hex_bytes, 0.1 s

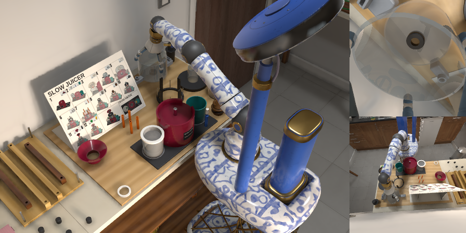R -109 1290 1660, -15 97 21, -43 13 -89, 142, tips 0 -83 145, 71 41 146, -70 41 146. Base. Camera 1433, 0 72 70, 100 0 0

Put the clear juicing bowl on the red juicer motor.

7F381C6DE8008008000F0800800800800800800800800800800800800
